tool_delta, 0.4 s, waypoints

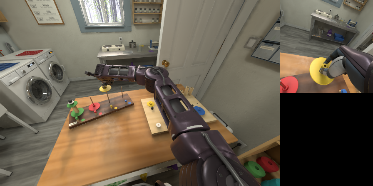R -238 369 519, -34 94 5, 16 0 99, 4, tips 14 28 104, 13 51 105, 5 38 53, -9 36 47, -18 35 43. Base. Head -32 39. Camera 550, 0 64 77, 100 0 0

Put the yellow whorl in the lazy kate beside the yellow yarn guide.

R497500510500500500496t501514495i502486495m500499501r500500500l500500500 B500500500 E500500
